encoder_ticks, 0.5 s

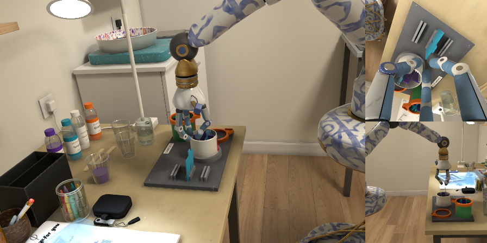R joints -18 41 -20 83 15 57 8, 598 40 137, 2 -1 -100, 97 -25 2, 16, tips 0 -17 146, 13 8 146, -13 8 146. Torso joints 478. Camera 560 893 566, 6 -91 -41, -99 -2 -11
1848,2517,1820,2996,2220,2696,2144,16,0,-17,146,13,8,146,-13,8,146,478

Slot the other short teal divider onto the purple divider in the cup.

1826,2536,1824,2967,2221,2691,2176,17,0,-17,147,14,8,147,-14,8,147,478
